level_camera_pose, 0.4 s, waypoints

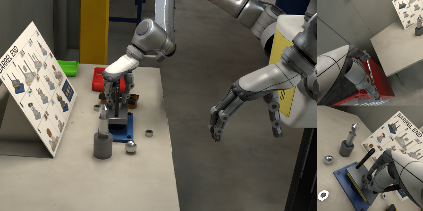R -78 654 1332, 0 100 1, -88 0 -47, 13, tips 15 30 134, 16 69 135, 7 49 68, -11 46 60. L 203 431 796, 0 100 0, 99 0 13, 104, tips 9 10 133, 25 -112 135, 7 -113 135, -11 -113 131. Base. Camera 750, 4 44 90, 100 -8 0
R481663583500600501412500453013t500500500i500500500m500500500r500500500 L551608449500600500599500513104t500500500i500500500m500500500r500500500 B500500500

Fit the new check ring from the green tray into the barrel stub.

R480664583500600501412500453015t500499500i500501500
